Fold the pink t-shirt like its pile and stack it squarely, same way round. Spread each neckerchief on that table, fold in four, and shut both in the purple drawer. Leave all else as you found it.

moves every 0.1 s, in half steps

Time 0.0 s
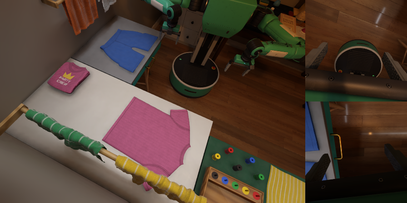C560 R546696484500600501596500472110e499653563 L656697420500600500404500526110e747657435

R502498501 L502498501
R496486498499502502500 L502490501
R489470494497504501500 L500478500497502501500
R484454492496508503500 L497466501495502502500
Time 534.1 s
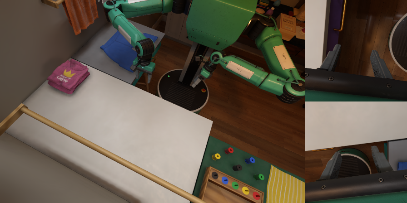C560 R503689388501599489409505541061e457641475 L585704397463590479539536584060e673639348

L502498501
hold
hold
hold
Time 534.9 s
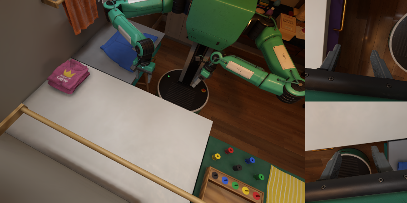C560 R503689388500599489409505541061e457641475 L585704396463590479539536584060e673639348

done
